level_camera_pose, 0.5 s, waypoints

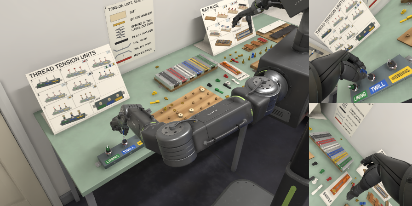R 419 642 1303, 0 100 0, -72 0 69, 81, tips 13 -10 103, 18 89 104, 3 90 105, -11 90 102, -24 88 86. L -161 828 783, 0 100 0, 66 0 -75, 5, tips 12 -30 105, 20 -48 106, 5 -47 105, -8 -35 50, -18 -34 45. Base. Camera 933, -3 65 76, 100 4 0
R605660576500600500428500569081t500500500i500500500m500500500r500500500l500500500 L460707446500600500566500425005t500500500i500500500m500500500r500500500l500500500 B500500500

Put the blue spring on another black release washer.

L458708444500600500566500425000t501493497i499502499m500503499
